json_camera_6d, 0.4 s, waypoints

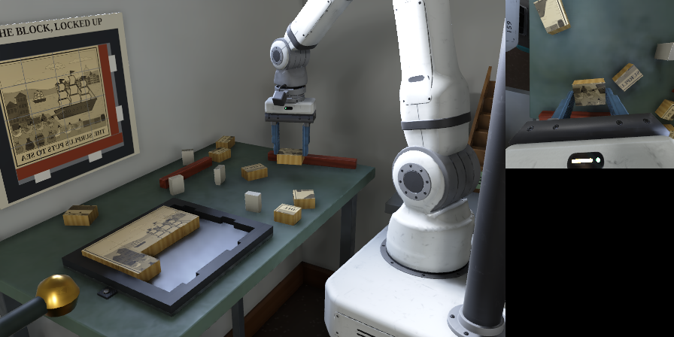R 90 -45 1164, 4 93 37, -97 -6 25, 57. Base. Camera 461, -4 -93 -37
{"arm": {"position": [0.090, -0.045, 1.164], "rotation": [-0.251, 0.366, -0.896, -0.967, -0.059, 0.246], "gripper": 0.057}, "base": [0.000, 0.000, 0.000]}

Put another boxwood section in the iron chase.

{"arm": {"position": [0.049, -0.055, 1.094], "rotation": [-0.547, 0.323, -0.773, -0.837, -0.172, 0.520], "gripper": 0.048}, "base": [0.000, 0.000, 0.000]}
